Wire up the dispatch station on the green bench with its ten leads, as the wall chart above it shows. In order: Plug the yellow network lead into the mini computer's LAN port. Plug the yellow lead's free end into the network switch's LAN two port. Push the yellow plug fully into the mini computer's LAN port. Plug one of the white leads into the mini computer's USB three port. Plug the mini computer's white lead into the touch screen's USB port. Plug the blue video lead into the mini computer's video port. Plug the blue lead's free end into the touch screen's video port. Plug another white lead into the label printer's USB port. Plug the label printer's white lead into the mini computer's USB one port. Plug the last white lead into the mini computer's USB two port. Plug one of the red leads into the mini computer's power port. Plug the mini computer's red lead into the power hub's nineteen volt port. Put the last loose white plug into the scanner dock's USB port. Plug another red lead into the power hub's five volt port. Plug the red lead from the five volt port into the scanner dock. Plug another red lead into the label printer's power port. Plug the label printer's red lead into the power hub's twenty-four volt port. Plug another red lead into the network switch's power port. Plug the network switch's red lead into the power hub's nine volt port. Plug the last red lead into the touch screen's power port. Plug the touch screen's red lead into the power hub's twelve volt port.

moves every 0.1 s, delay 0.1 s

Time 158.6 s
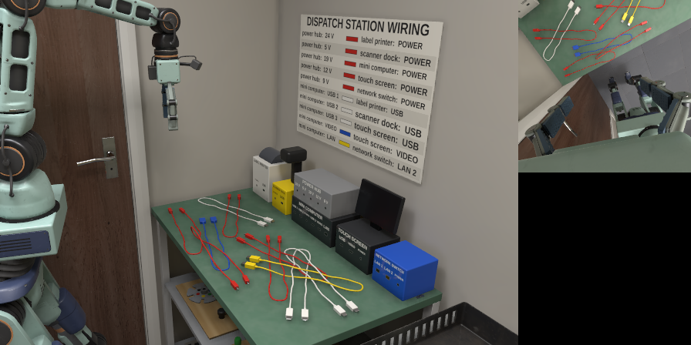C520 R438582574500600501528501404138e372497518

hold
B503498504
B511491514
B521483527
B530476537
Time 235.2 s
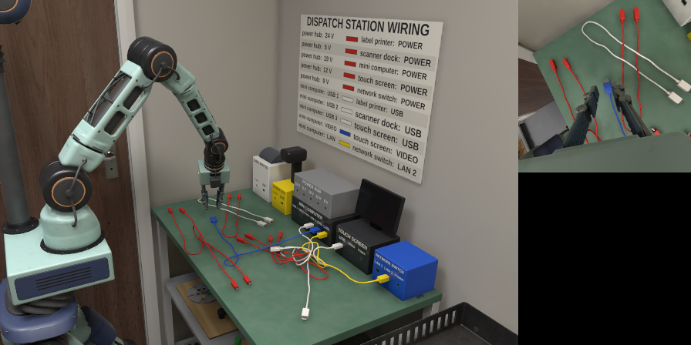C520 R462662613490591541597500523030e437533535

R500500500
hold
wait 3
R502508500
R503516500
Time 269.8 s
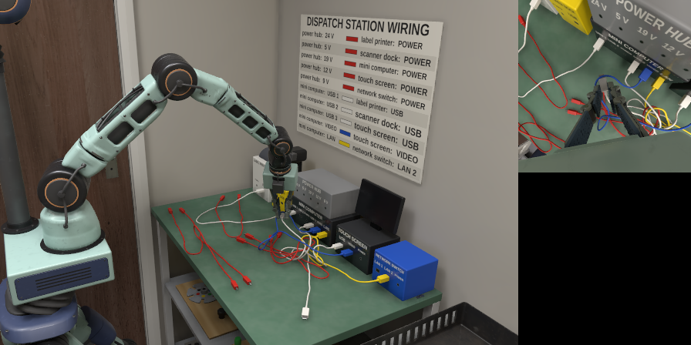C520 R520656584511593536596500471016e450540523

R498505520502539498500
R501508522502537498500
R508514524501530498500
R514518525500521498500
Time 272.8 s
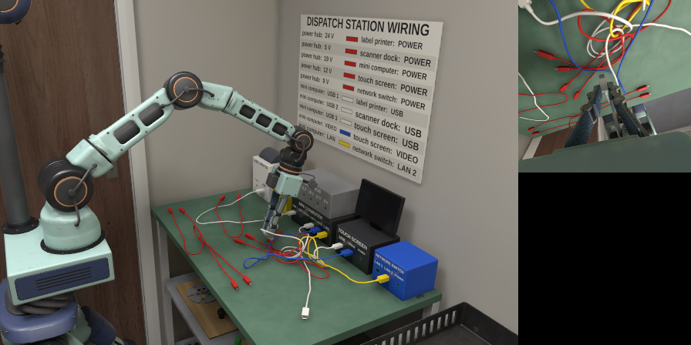C520 R509657557470595490533500405016e452554544

hold
R500500500
hold
hold
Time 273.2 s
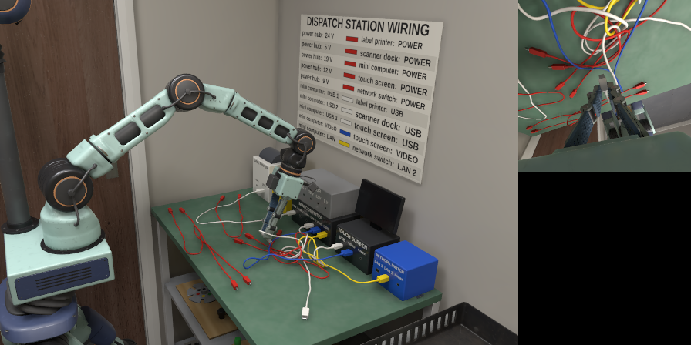C520 R508658556467594489532500405016e453555544

hold
hold
R500499510501499497500
R499499521502498494500
R497497532504497488500e476480512
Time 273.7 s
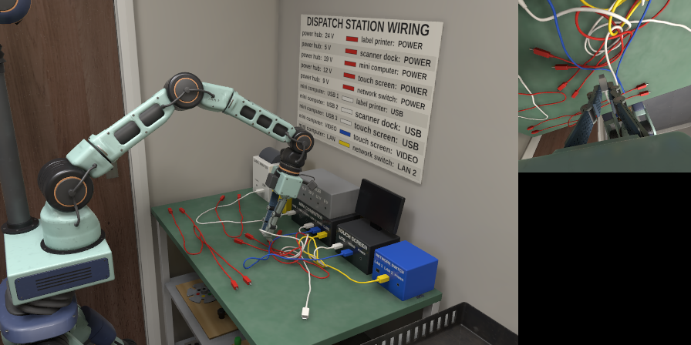C520 R508657559470595490533500406016e453554544

R498497538507496482500e466471512
R500497540509495478500
R502499538510494476500
R507501537511494476500
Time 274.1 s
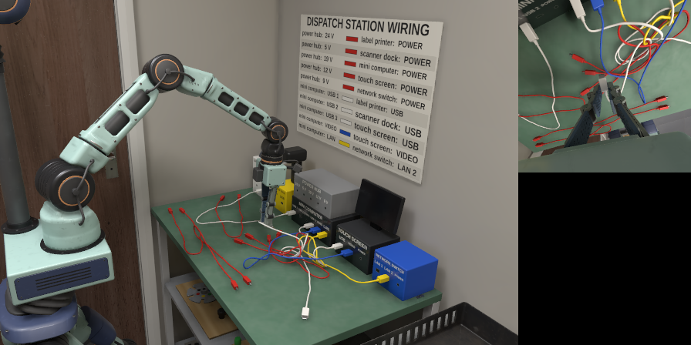C520 R508657575498600499539500408016e440544549

R511502536511495477500
R518506535511495479500
R525509534510495481500
R529515530506497488500
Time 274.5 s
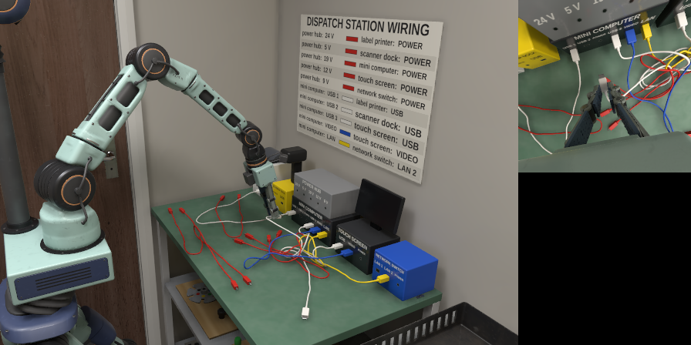C520 R514658591530594516546500411016e431537549

R529518525503499494500
R524517518
R516512509
R508506503
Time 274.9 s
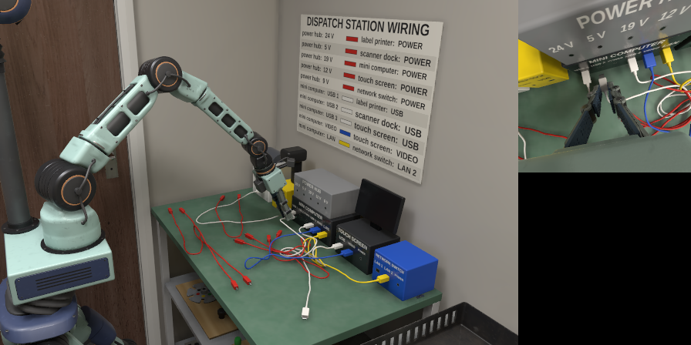C520 R525665600538590520548500412016e437546554

hold
hold
hold
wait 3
R501501502504500500500
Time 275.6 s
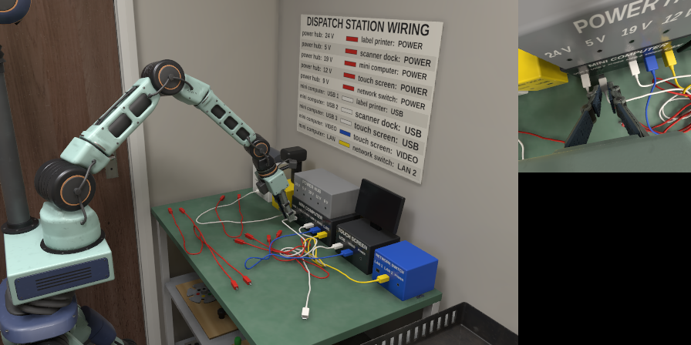C520 R526666601538590521548500412016e438548555

R504501503507500499500
R506500502
R506499503
R507500504
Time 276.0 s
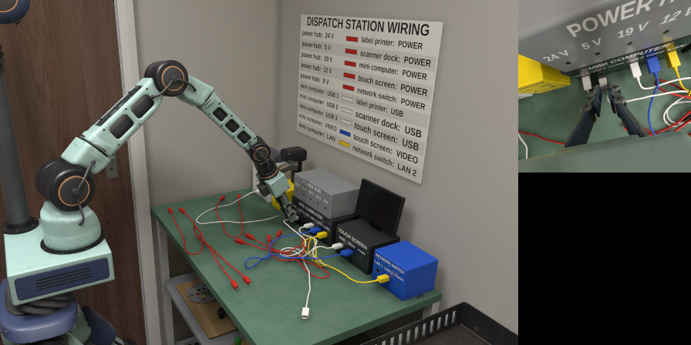C520 R527666601539588526548505412016e441547551

R508500504
hold
hold
R504501503
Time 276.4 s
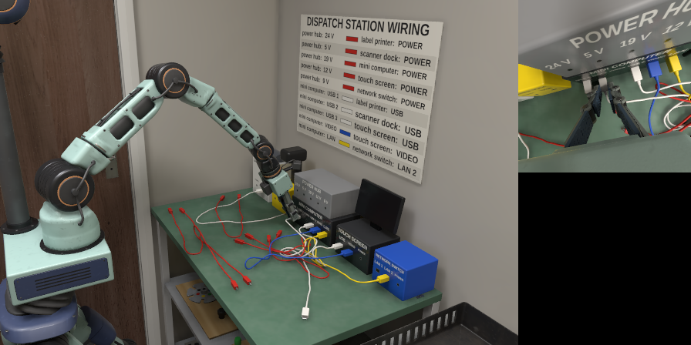C520 R529666602538589526548505412016e442549552

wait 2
R506501504
R507500505
R508501505
R508501505
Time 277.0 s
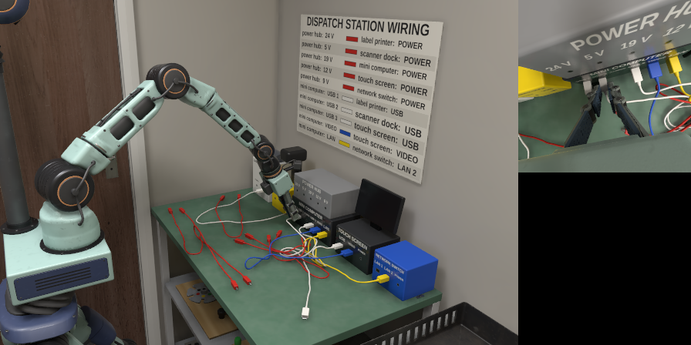C520 R530666603538589526548505412016e442549552

hold
hold
R502501502
R498501500
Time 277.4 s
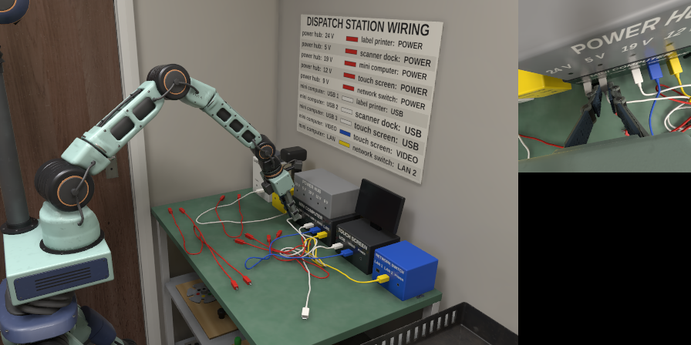C520 R530666603538589525548505412016e443550552

hold
R498500500
hold
hold
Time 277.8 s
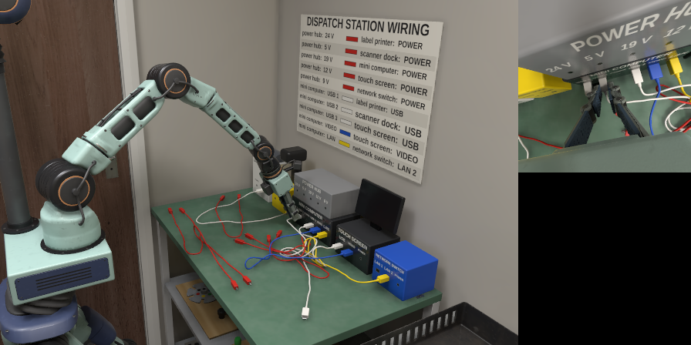C520 R530666603539588526548505412016e442549552

R499500500
R500500501500500501515
R500500501500500500506
hold
hold
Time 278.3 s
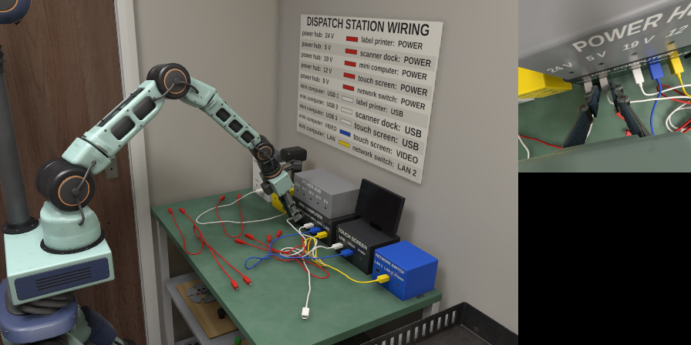C520 R530666603539588526548505412022e442549552

hold
hold
R493490495500499500500
R487481491500496501500
R487479489499483501500
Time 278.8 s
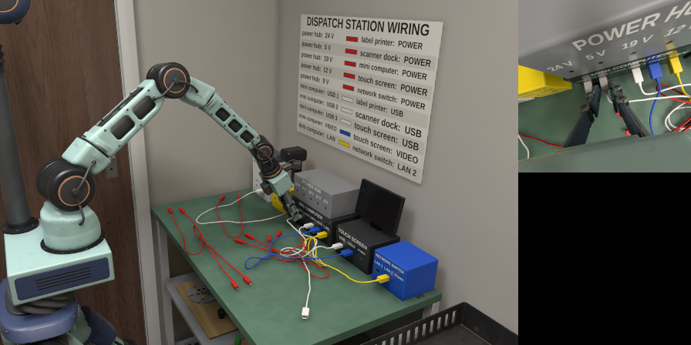C520 R529665602539588526548505413022e441547551

R489486489497469501500
R491490488497462500500
R490493488497461500500
R487501484498467500500
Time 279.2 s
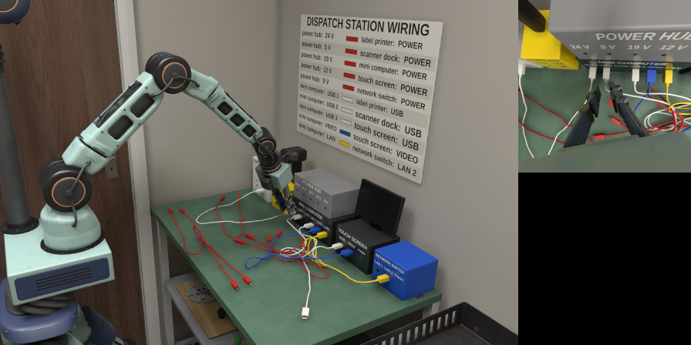C520 R523657597526590536578502437022e447541534

R485510481499476500500
R487515484499487500500
R492515491
R496511496
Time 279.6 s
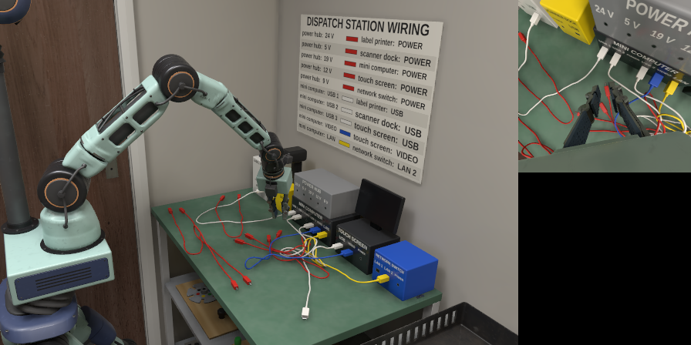C520 R518660590513591540595500470022e453542521

hold
hold
hold
hold
hold
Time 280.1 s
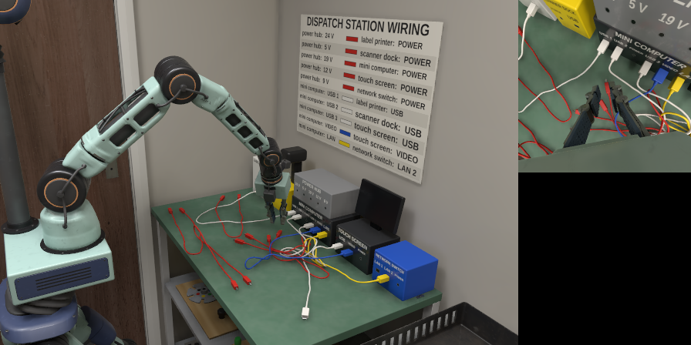C520 R517663589513591540595500470022e454543521

hold
R501508500500501500500
R502516500500502500500e505508505
R502522500500503500500e508511506
R502523500500503500500e509512504
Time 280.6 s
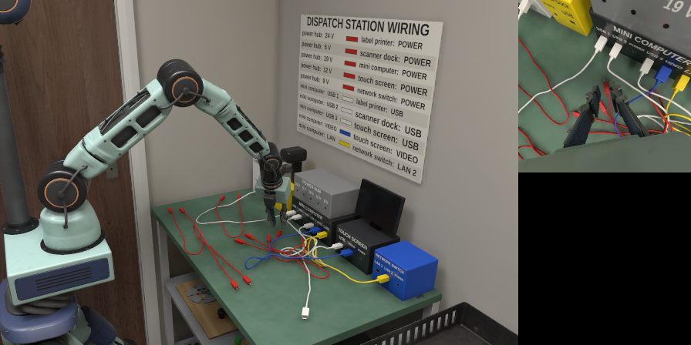C520 R518668589513591540595500468022e455545522

R501520499e508511502
R501514500e505508501
R500506500e503504500
R500504500e501501500
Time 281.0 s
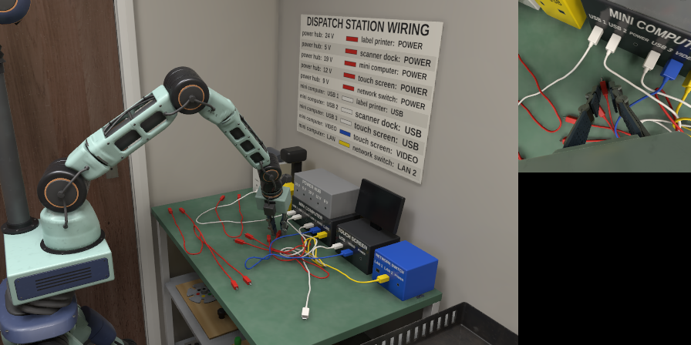C520 R518675589514591540594500466022e458549523

Re501501501
hold
R500503500500500500490
R500502500500500500490
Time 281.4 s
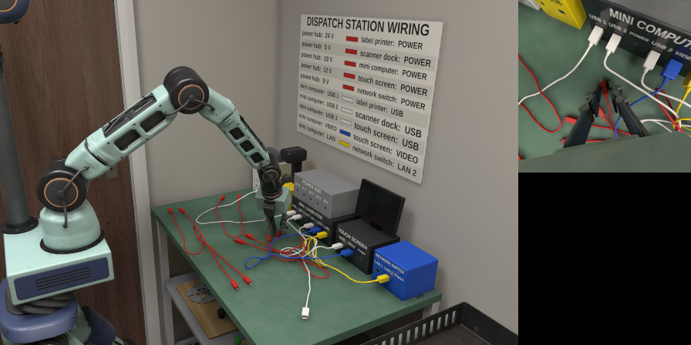C520 R518675589514591540594500466022e458549523

R500501500500500500490
R500500500500500500488
hold
hold
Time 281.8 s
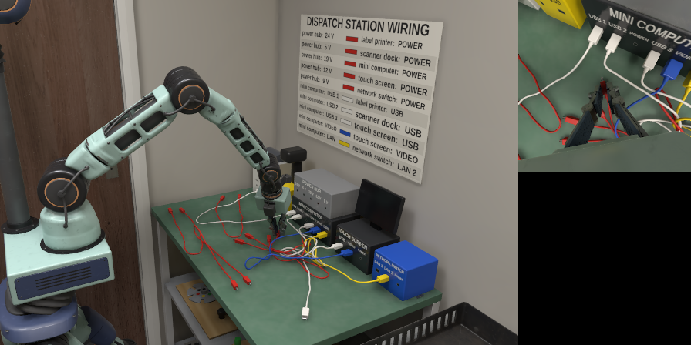C520 R518675589514591540594500466011e458549523

hold
hold
R502488499
R505478499500503500500
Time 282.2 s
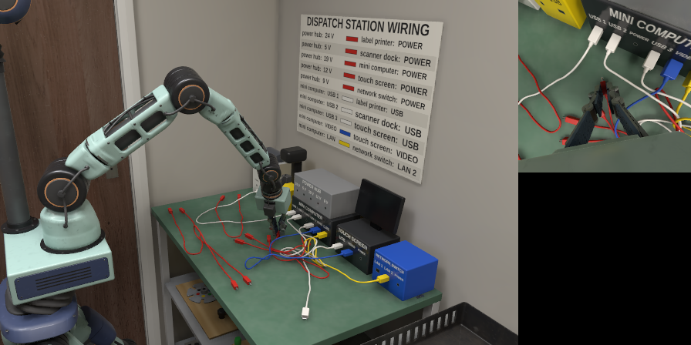C520 R518674589514591540594500466011e458549523

R506477500500516500500
R505484501500530501500
R506488503500537500500
R509491504500537500500
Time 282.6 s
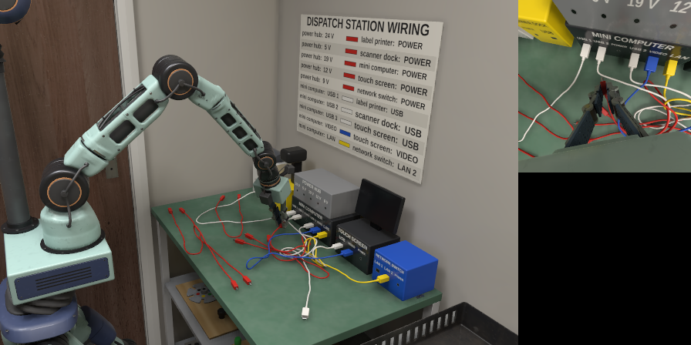C520 R520666589525591534579501439011e451542528

R517495507500530499500
R523500510500523499500
R521505509500512499500
R515507507
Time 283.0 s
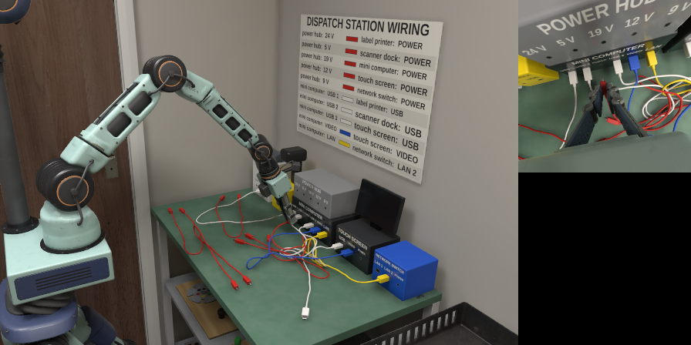C520 R528664592537590522549502413011e441544547

R509505504
R503502502500500500500
hold
hold
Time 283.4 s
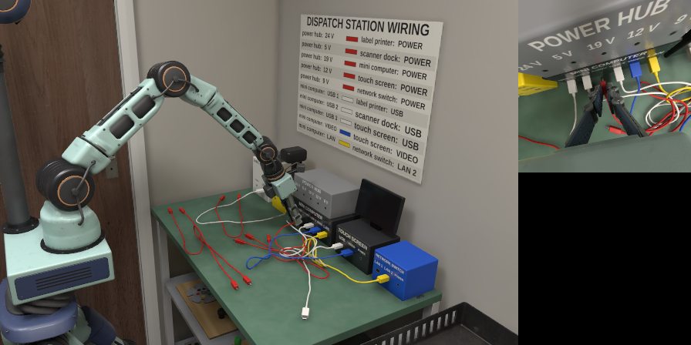C520 R531666594537590522548501412011e443548550

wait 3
R503500501
R506500502
R507500502
R506499503
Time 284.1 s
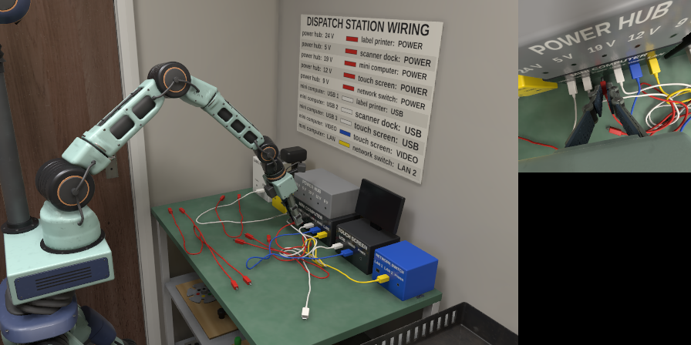C520 R532666594537590522548501412011e443548550

R507500504
R508500505
R507499504
hold
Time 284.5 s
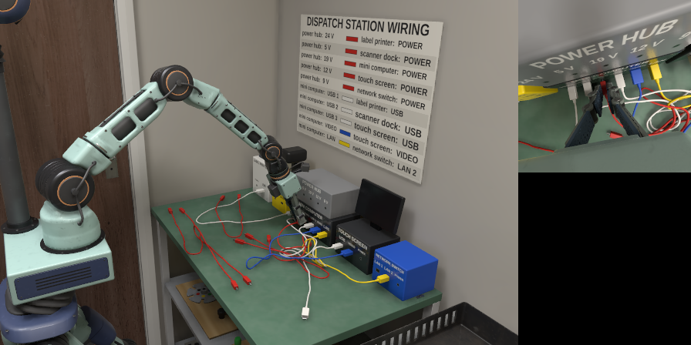C520 R535666595536591521548501412011e445551551

hold
R505500503
R507500503
R508500504
R508500504
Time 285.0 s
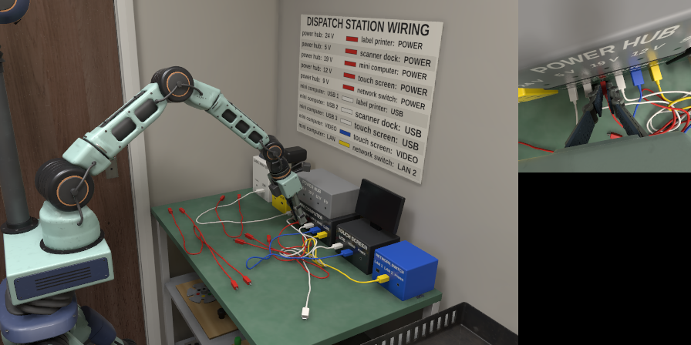C520 R535666596536591521548501412011e445552552

hold
hold
R502500501
R499500499
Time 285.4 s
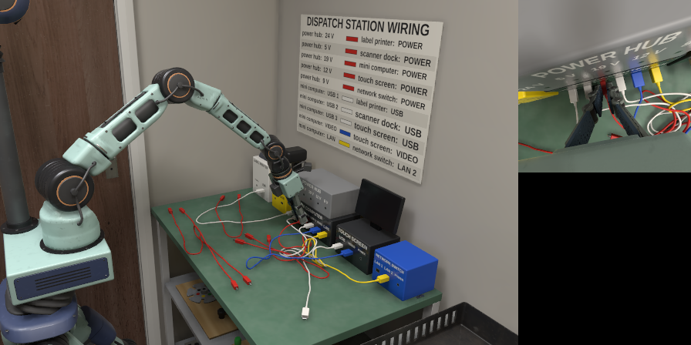C520 R536666596536591521548501412011e446552552

R498500499
hold
hold
R499499499
R500500500500500500514
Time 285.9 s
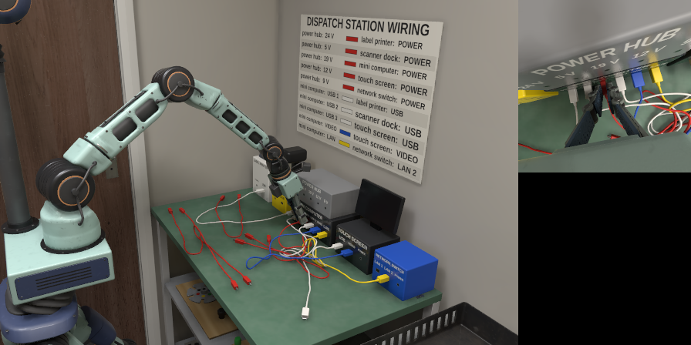C520 R536666596537590522548501412011e445551551

R500500500500500500506
hold
R500500500
hold
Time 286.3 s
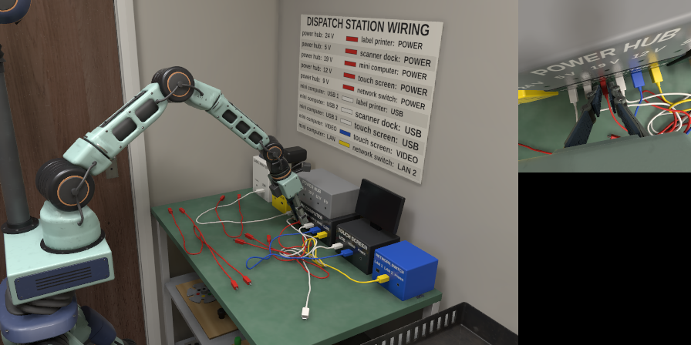C520 R536666596537590522548501412017e445551551

hold
R495491497
R488483493500498500504
R483480490500488500500
R481483488499478501500
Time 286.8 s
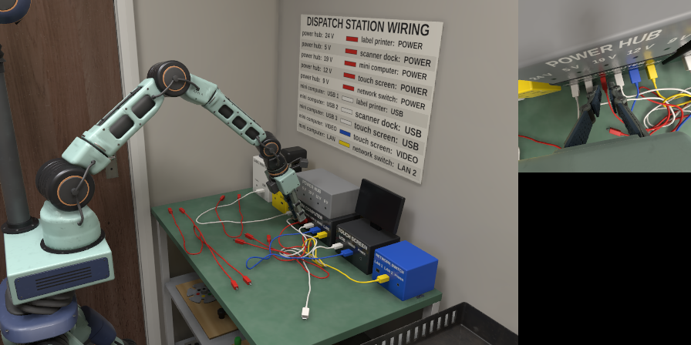C520 R532661594537590523551501414021e443547549

R482487487499471501500e510483457
R483491489500466501500e514491456
R484496490500465500500e517498458
R484499489500465500500e518503462
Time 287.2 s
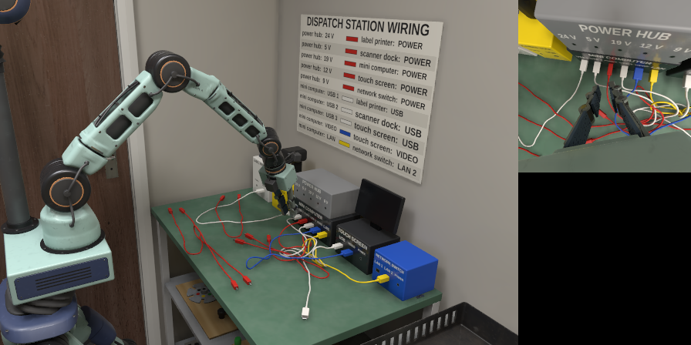C520 R525656589523590536583500445021e446540532

R483501489500465501500e517507468
R481504489500467501500
R476509488500476501500
R473511487501485501500
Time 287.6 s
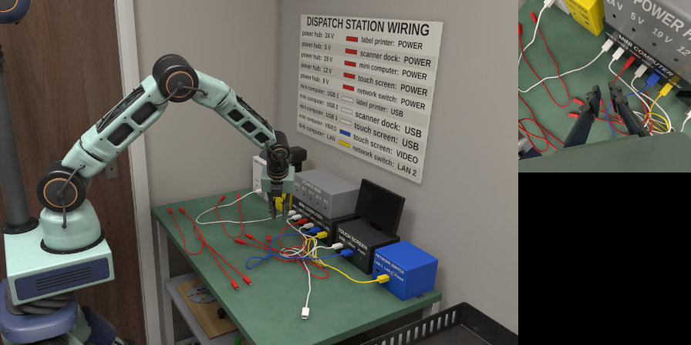C520 R517657584504591542600500491021e453541519

R479512490
R490512494500499500500
R496509498
hold
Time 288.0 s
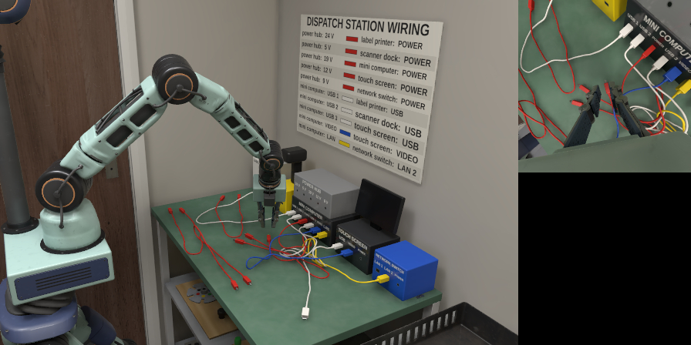C520 R509663580500591542600500500021e454541513

hold
hold
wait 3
R501508500500499500500
R502516500
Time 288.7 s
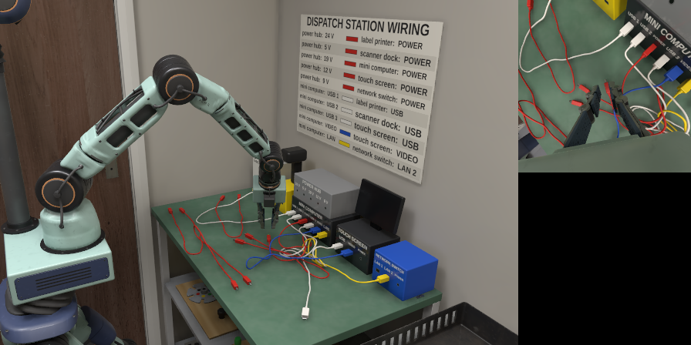C520 R509663580500591542600500500021e454542513

R503523500500499500500
R502524500500499500500
R501520500
R500514500
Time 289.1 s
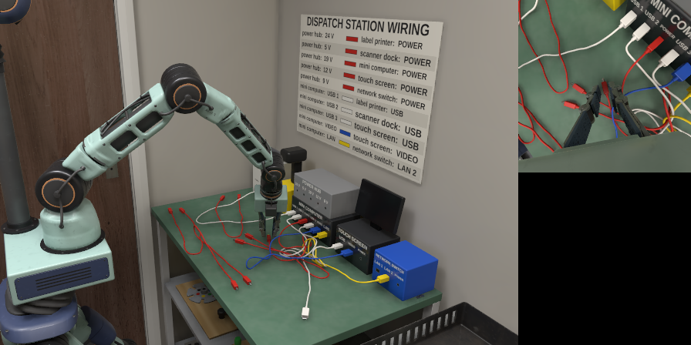C520 R510672580499591542600500502021e459547514

R500506499
R500503499
hold
hold
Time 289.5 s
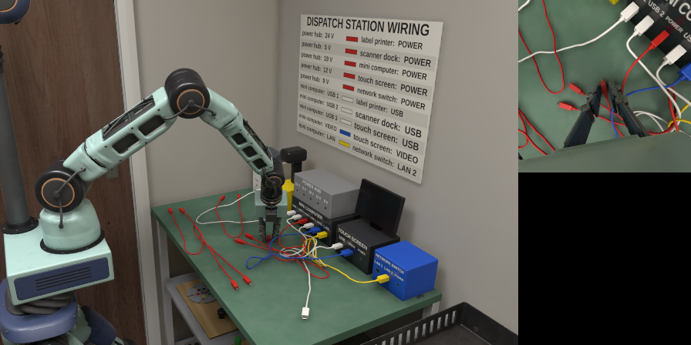C520 R510675580499590543600500502021e460549514

R500502500500500500490
R500500500500500500490
R500500500499500500490
R499500500499500500486
R499500500500500500500
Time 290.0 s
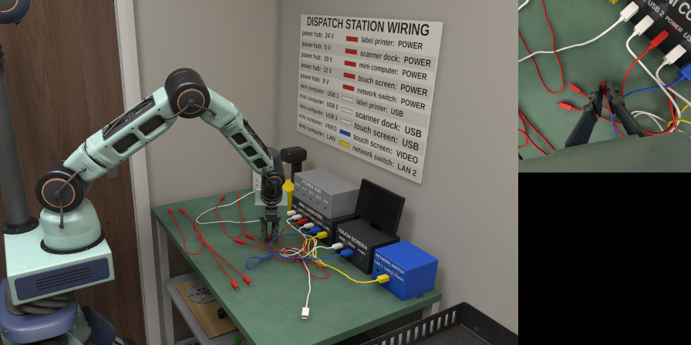C520 R510675580499591542600500502012e460549514

hold
hold
R501488498
R502475497500502500500
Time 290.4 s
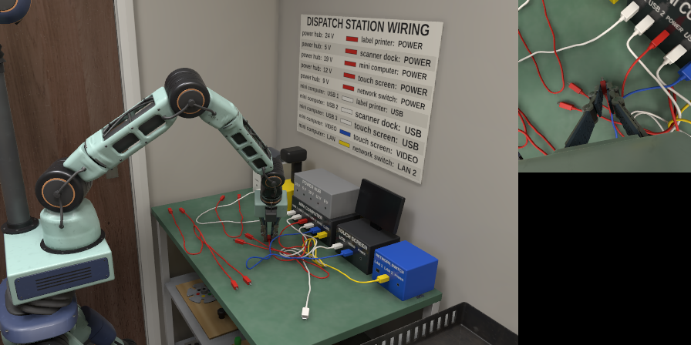C520 R510674580499591542600500502011e460549514

R504466498500512500500
R505464500500522501500
R508465502499529500500
R510470503499533500500
